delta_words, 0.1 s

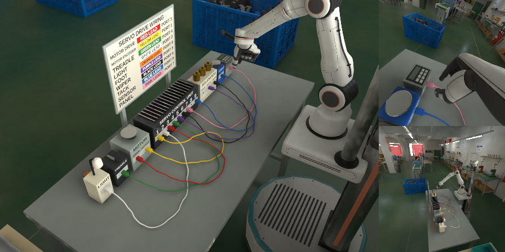R 248 990 1580, -22 96 16, 59 0 81, 15, tips 21 42 176, 23 93 178, 10 63 94, -14 59 83, -31 58 75. Base. Camera 1095, -1 67 74, 100 1 0

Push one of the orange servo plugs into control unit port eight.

R right 26 up 13 near 17 tipaway 0 open 10t500493500i499506500m499499510r500498507l500499505 B500500500
